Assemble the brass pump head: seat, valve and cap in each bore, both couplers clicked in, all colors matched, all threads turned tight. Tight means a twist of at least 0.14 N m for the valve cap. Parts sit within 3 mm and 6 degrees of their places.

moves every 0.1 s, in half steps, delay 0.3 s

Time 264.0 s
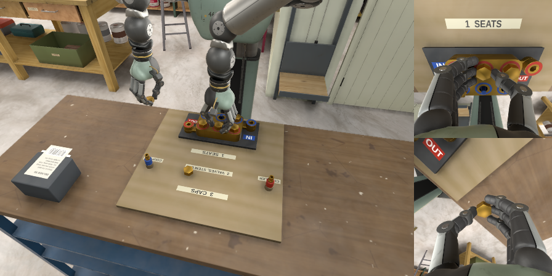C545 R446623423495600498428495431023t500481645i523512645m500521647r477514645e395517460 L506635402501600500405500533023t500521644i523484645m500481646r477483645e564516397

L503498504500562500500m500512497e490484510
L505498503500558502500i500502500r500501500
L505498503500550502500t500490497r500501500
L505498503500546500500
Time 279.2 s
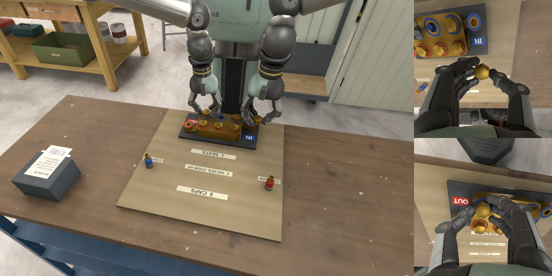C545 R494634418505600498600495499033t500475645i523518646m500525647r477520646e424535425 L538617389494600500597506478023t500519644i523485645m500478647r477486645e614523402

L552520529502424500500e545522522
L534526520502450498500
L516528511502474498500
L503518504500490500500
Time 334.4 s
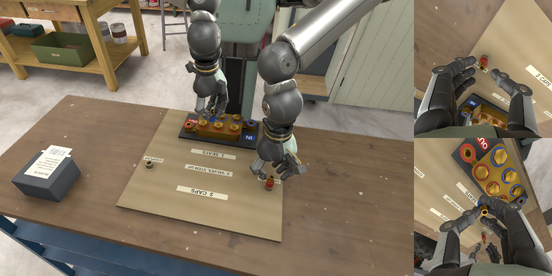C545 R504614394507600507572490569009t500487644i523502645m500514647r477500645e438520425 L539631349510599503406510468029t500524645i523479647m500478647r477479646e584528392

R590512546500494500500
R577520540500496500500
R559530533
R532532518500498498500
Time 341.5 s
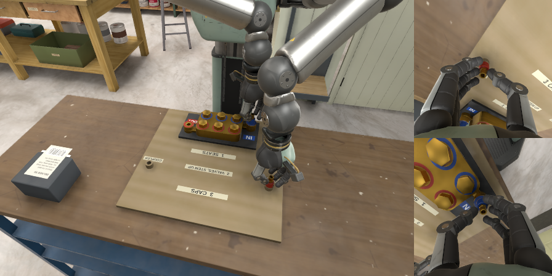C545 R534631408507599508568489573025t500478645i523514646m500521647r477511646e461531417 L540638349510599503406510468013t500517645i523492647m500486647r477488646e584532391

Rm500499500r500502500 Lr500504500
Lr500504500
Rt500501500 Lt500498500r500499500
Lt500495498i500502499m500502499r500500499
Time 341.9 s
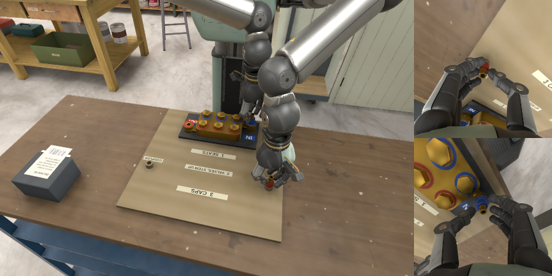C545 R534631408507599508568489573026t500477645i523520647m500520646r477519646e461531417 L540638349510599503406510468015t500518645i523495647m500486647r477492646e584532390

Lt500492497i500504498m500504499r500501499
Lt500492497m500505498r500503499
hold
Lm500506498
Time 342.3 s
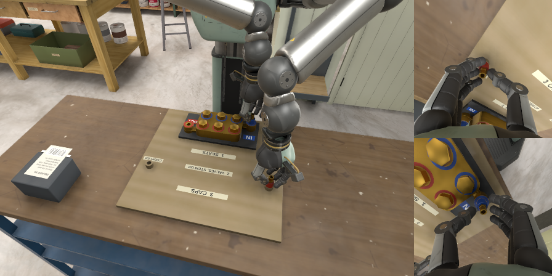C545 R534631408507599508568489573025t500478645i523520647m500520647r477520646e461531417 L540638349509599503406510468013t500516644i523497646m500486646r477493646e584532390

Li500501500m500507498
hold
R498486502 Lm500508498
R498464502 Li500501500
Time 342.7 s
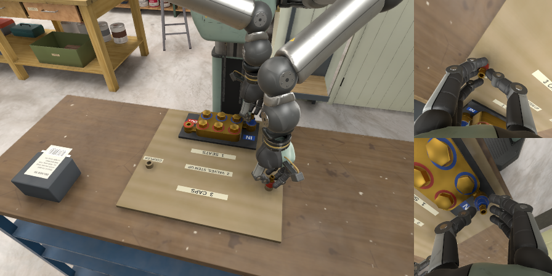C545 R534631408507599508568489573025t500478645i523520647m500520647r477520646e461531417 L540638349510599503406510468012t500514644i523499645m500485647r477496645e584532390

R487440505500498500500t500496500i500504500m500504500r500504500
R465422509498496500500t500493500i500508500m500507500r500507500 Lt500498500i500499501m500507498
R441418511498492500500t500490500i500510500m500510500r500510500e444442525 Lt500500501i500498501m500505498r500498501
R419430516498488502500i500508500
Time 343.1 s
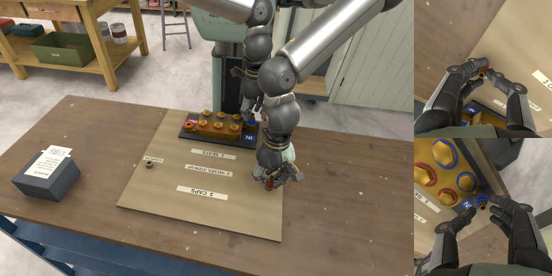C545 R533624408507599508567489573026t500478645i523520647m500521647r477521646e460527419 L540638349509599503406510468011t500514644i523500645m500485647r477496645e584532390

R405446516498486502500 Lt500498499
R402458519498484502500 Lt500497499r500500501
R398466520498484502500
R396474518498484502500
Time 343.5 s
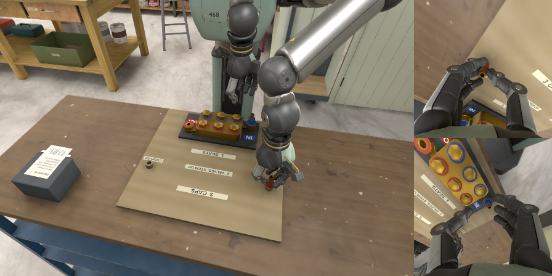C545 R517609410506600506561492579044t500469645i523530647m500530647r477530647e444516425 L540638349510599503406510468012t500516645i523499646m500486646r477494646e584532390

R394478519498484502500e417478555
R392482521499484504500e426464569
R392486521496484503500e429472573
R394490521496484503500e424490570
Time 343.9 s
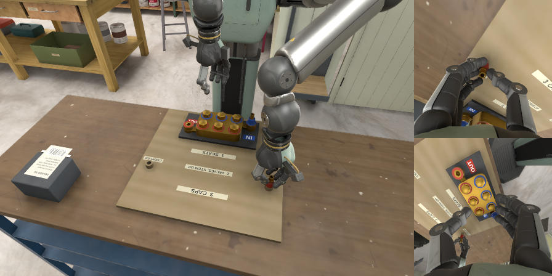C545 R494603414504600505551493586045t500468645i523530647m500531647r477530647e424511436 L540638349510599503406510468012t500516645i523498646m500486646r477495647e584532390

R394494521496484503500e425506565
R392498519498482502500e430510569
R394502519498482502500e441500577 L500486502
R392506521496484503500e444506580 L500466502
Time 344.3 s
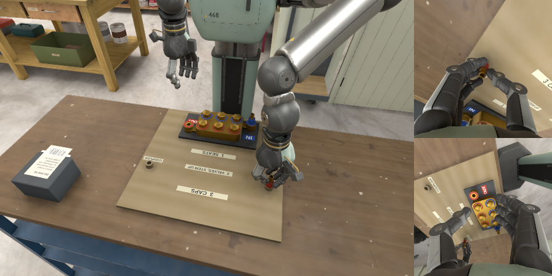C545 R470600418502600503540497591045t500468645i523530647m500531647r477530647e407508452 L540638349510599503406510468012t500516645i523498646m500486646r477495647e584532390

R402510521496486503500e448522567 L490442512
R414518519496486503500e455532553 L473426530500498500500t500497499i500501500r500500499
R435524513498490502500 L454428548
R465528507498494502500 L438444561502496500500
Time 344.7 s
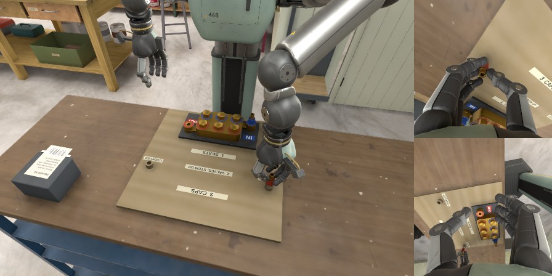C545 R448602422501600501529498596045t500468645i523530647m500531647r477530647e393511469 L539631350509599503406510468012t500516645i523498646m500486646r477495647e585528392

R486524503 L432460568502496500500
L428470571500496500500e453470511
L425476576500496500500e446466515
L425480578500496500500e445478511
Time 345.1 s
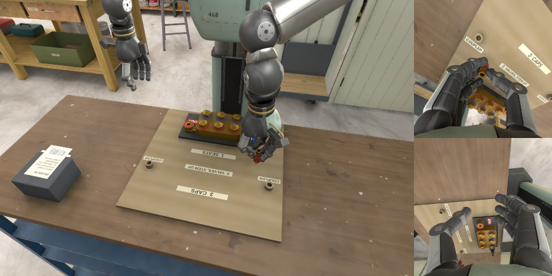C545 R438608424500600500523500597045t500468645i523530647m500531647r477530647e388517475 L526619362510599504407510466012t500515645i523499646m500486646r477495646e581521394

L425486576502496502500e446494506
L425492574502496502500
L425496574500496500500
L423498576500496500500e430488520
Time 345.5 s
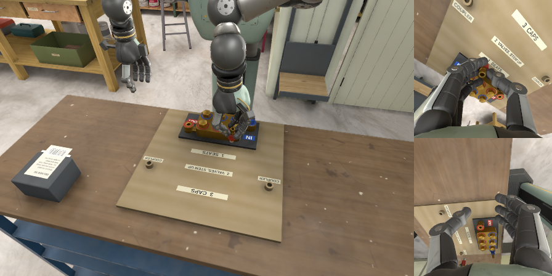C545 R438608424500600500523500597045t500468645i523530647m500531647r477530647e388517474 L510615378510599504408511463012t500515645i523499646m500486646r477495646e570516396

L423504578500496502500e427488522
R503498504 L427508575500496502500m500505499
L432516570500496502500
L444526558
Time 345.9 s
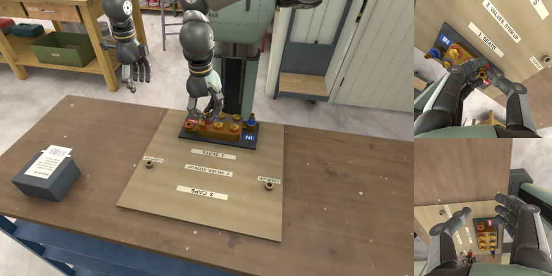C545 R438608424500600500523500597045t500468645i523530647m500531647r477530647e388517474 L493615394510599504409511460012t500515645i523499646m500486646r477495646e555514400

L463532540502498500500
L483536520t500496499
L499528504r500501500
L504512501
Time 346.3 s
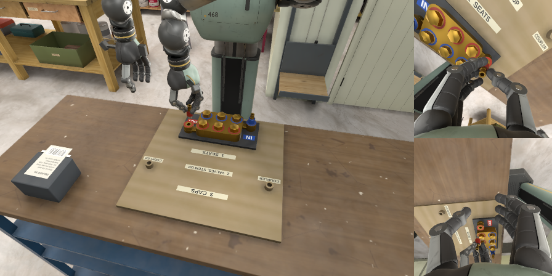C545 R438608424500600500523500597045t500468645i523530647m500531647r477530647e388516474 L480621406510599505410511458011t500516645i523499646m500487647r477495646e543519402

L504500501
Li500501500m500505498
Lt500496499
Lm500506498r500501500
